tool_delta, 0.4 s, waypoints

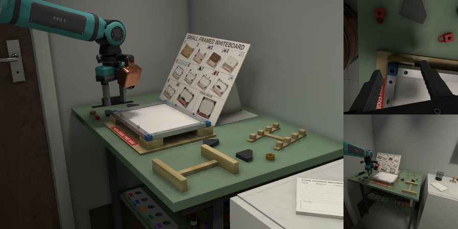R -207 378 1315, 0 100 -1, 65 0 76, 58. Base. Camera 1258, -1 32 95, 100 5 0

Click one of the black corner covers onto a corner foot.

R580536526499500480500 B500500500
